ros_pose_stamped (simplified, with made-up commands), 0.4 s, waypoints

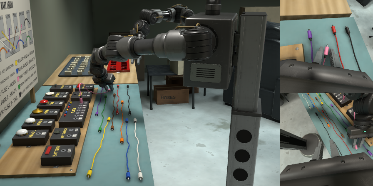R 459 -188 181, -4 64 -77, 100 6 0, 23. L 619 -192 16, -2 -65 -76, -100 2 1, 23. Base. Camera -103 1410 536, 31 -90 -30, -95 -32 -1
right_pose: {position: {x: 0.4592, y: -0.1877, z: 0.1806}, orientation: {x: -0.645, y: -0.684, z: -0.233, w: 0.247}}
right_gripper: {position: 0.0226}
left_pose: {position: {x: 0.6187, y: -0.1923, z: 0.0161}, orientation: {x: 0.657, y: -0.670, z: 0.239, w: 0.249}}
left_gripper: {position: 0.0231}
base: {forward: 0.0000, left: 0.0000, turn_left: 0.000}

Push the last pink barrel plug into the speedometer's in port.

right_pose: {position: {x: 0.4592, y: -0.1878, z: 0.1806}, orientation: {x: -0.645, y: -0.684, z: -0.233, w: 0.247}}
left_pose: {position: {x: 0.6188, y: -0.1925, z: 0.0159}, orientation: {x: 0.657, y: -0.671, z: 0.239, w: 0.248}}
left_gripper: {position: 0.0001}
